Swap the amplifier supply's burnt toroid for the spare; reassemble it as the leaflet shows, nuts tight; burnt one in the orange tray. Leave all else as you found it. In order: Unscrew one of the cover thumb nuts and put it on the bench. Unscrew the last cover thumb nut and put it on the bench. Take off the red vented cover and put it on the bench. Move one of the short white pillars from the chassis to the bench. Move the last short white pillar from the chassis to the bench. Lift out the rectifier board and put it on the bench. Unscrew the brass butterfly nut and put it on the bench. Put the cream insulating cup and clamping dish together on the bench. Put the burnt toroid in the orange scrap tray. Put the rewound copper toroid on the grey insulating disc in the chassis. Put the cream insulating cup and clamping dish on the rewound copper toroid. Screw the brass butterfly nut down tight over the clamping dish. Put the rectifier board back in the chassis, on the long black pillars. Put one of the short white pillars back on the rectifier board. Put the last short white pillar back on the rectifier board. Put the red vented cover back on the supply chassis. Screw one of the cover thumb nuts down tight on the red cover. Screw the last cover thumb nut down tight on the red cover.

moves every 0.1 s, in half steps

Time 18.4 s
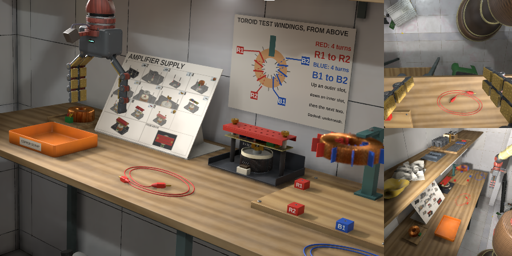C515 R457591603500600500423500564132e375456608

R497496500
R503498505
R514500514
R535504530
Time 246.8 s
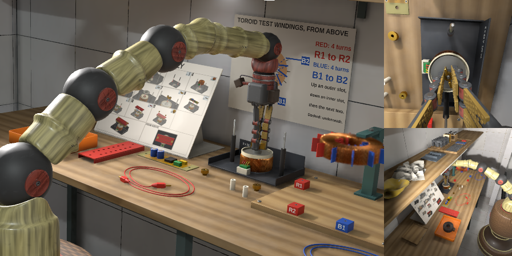C515 R558634698500600500558500582014e488558618

R497494497500616500500
R498494499500616500500
R498494499500614500500
R498494499498614499500
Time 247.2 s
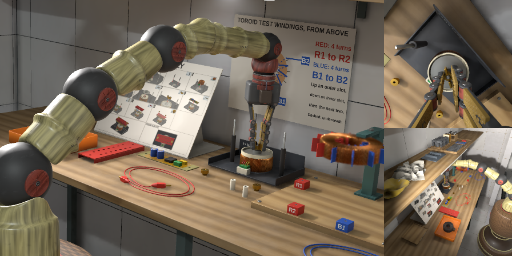C515 R558634698500600500600500504014e488558618

R498494499498610499536
R498494499500586500500
R498494499500556500500
R498494499500528500500
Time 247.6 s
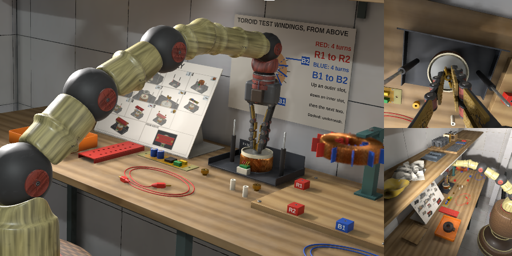C515 R558634698499600500588501452015e489558618

hold
hold
hold
hold
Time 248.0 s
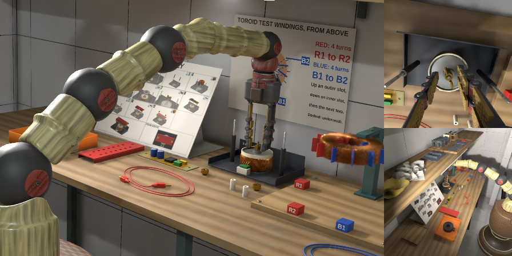C515 R558633698500600501587501450040e489558618

hold
hold
hold
R498498496500454500500
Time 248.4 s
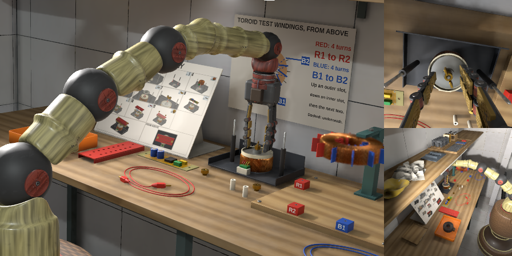C515 R558633698499600500588501452050e489558618

R498498496500410500500
R498498496500386500500
R498496496500386500500
R498496496500384500500
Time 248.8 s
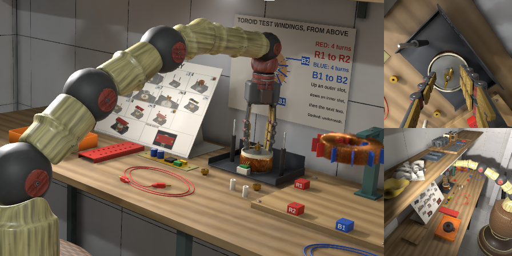C515 R558633698500600500598500519050e489558618

R498496496502384501500
R498498496502384501500
R501496496500386500500
R501496496500386500500
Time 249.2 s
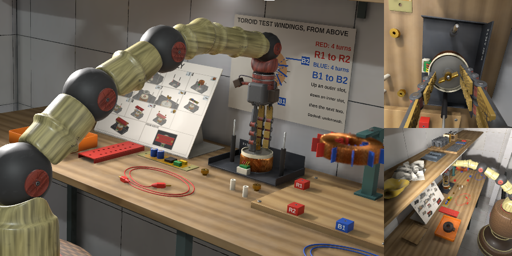C515 R558633698500600500545500590050e488558618

R500496497500384500500
R500498497502384501500
R500496497502384501500
R500496497500386500500
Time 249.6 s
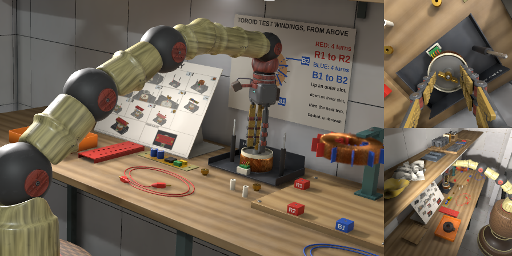C515 R558633698500600500465500594050e489558618

R500496497500386500500
R500498497500384500500
R500498497500384500500
R498498496500386500500
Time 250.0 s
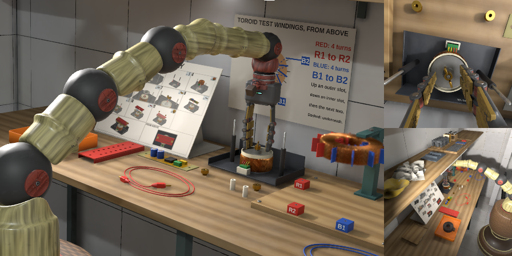C515 R559633698500600500408500538050e489559618

R497496497500386500500
R498496499502384501500
R498496499502384501500
R500498497500386500500
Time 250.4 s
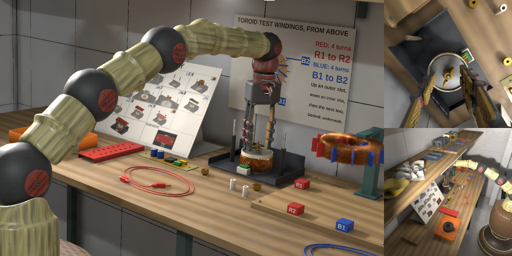C515 R558633698500600500405500468050e489559618

R498498496500386500500
R497496497500384500500
R498496496500384500500
R498496496500384500500
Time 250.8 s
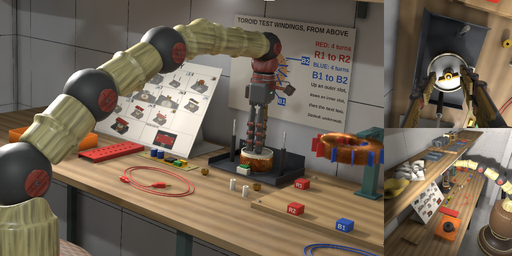C515 R558633698500600500468500405050e489559619

R498496496502386501500
R497496497502386501500
R497496497502390501460
R497498497500414500460
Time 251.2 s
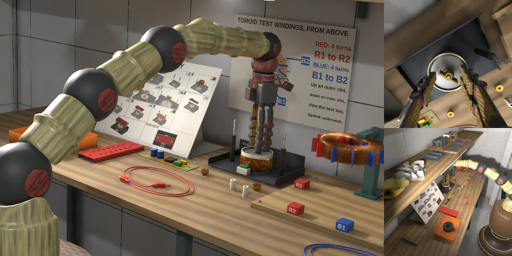C515 R558633698500600500536500407050e489558618

R500498497500444500460
R500498497500474500500
R500496497500490500460
R498496496501498498465
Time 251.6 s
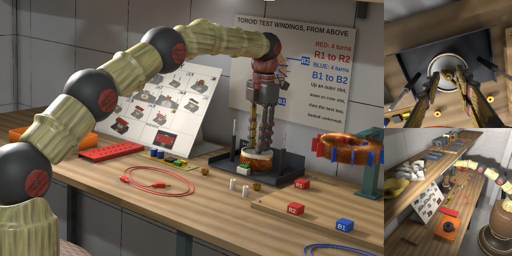C515 R558633698500600499560500420031e489559619

hold
hold
R499496502502502501500
hold
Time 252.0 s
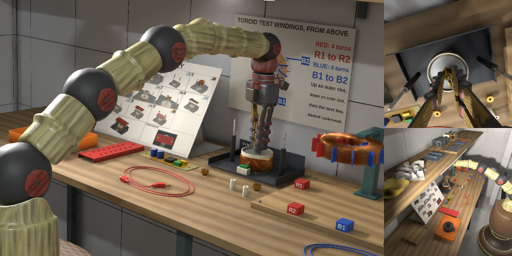C515 R558634698500600500559500419015e488558618

hold
R498496499501546498500
R500496500501592498500
R500496500500614500500
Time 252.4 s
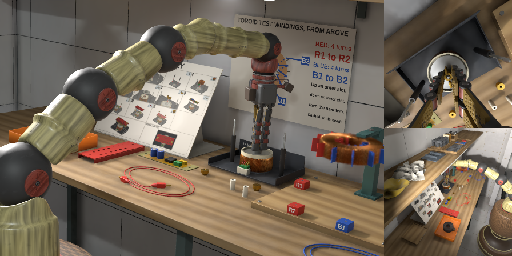C515 R558634698500600500523500403014e488558618

R501496498500616500500
R501496498500616500500
R500494497500616500500
R500494497498616499500
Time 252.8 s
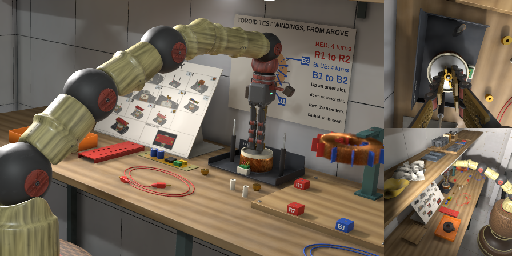C515 R558634698500600500445500417014e489558618

R500494497498616499500
R500494497500616500500
R500496497500616500500
R498496496500616500500
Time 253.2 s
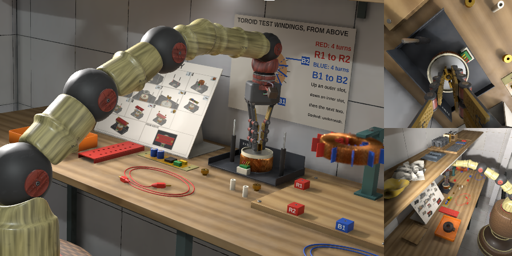C515 R558634698500600500401500483014e489559618

R498496496500616500500
R498496496500616500500
R498496496500616500500
R498496496498616499500
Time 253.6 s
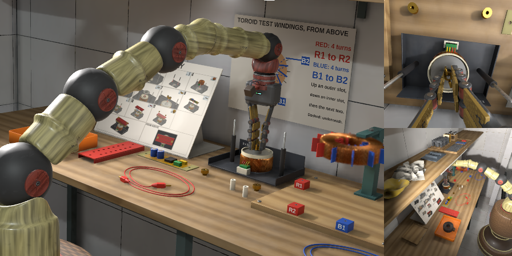C515 R559634698500600500421499561014e489558618

R498496496498616499500
R498496496500616500500
R497496497500614500500
R497496497500614500500
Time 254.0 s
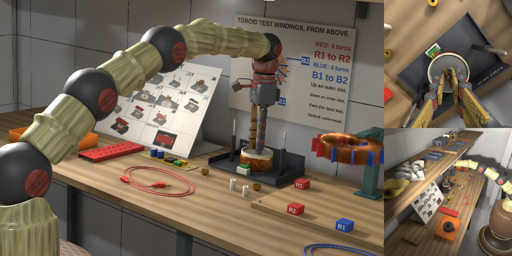C515 R558634698500600500490500599014e489558618

R497496497500616500500
R497496497498616499500
R497496497498616499500
R497496497500616500500
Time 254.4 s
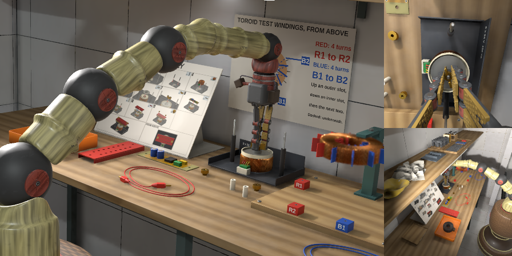C515 R558634698500600500566500575014e489558618

R497496497501616498500
R498496499498616499500
R498496499498616499500
R498496499500616500500
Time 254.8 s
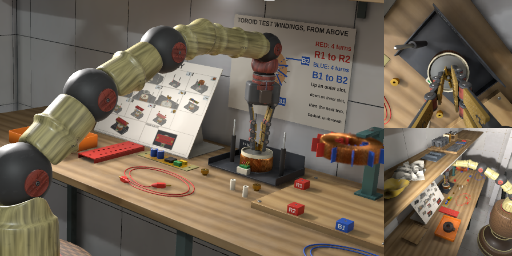C515 R558634698499600500599501514014e489558618

R498496499501610498536
R498496499500586497500
R498496499500556500500
R498494499500526500500
